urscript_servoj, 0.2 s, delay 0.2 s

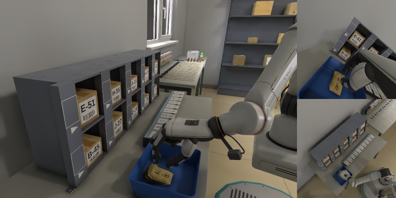R joints -67 16 118 106 -53 -42, 451 483 83, 37 7 -93, 91 17 38, 20, tips 21 46 177, 33 87 178, 9 87 177, -14 57 93, -30 55 85. Torso joints 378. Base. Camera 248 925 485, 48 -80 -36, -85 -52 1
servoj([-1.1698, 0.2852, 2.0663, 1.8550, -0.9309, -0.7277])
rq_move(218)
set_thumb([0.021, 0.046, 0.177])
set_index([0.033, 0.087, 0.178])
set_middle([0.009, 0.087, 0.177])
set_ring([-0.014, 0.057, 0.093])
set_little([-0.030, 0.055, 0.085])
set_torso([0.378])
set_base([0.000, 0.000, 0.0000])

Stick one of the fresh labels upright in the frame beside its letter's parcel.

servoj([-1.0800, 0.2012, 2.1150, 1.7980, -0.8383, -0.7100])
rq_move(238)
set_thumb([0.022, 0.052, 0.175])
set_index([0.033, 0.085, 0.177])
set_middle([0.009, 0.085, 0.177])
set_little([-0.030, 0.055, 0.084])
